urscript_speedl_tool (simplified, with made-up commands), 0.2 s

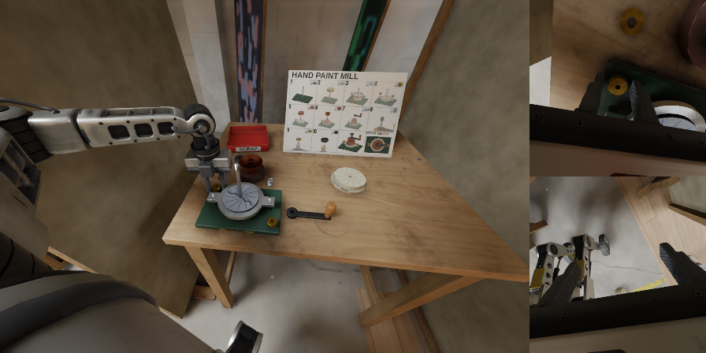R 441 257 -35, 0 100 0, 91 0 -42, 110. L -146 381 375, 0 100 0, 100 0 0, 36. Base. Head 25 42. Camera 412, 0 67 74, 100 0 0

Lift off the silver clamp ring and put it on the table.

right: speedl(in_tool([0.000, 0.000, 0.000, 0.00, 0.00, 0.00]), a=5)
right: rq_move(0)
left: speedl(in_tool([0.000, 0.000, -0.059, 0.00, 0.00, 0.00]), a=5)
left: rq_move(171)
set_base([0.000, 0.000, 0.00])
set_head([0.00, 0.00])
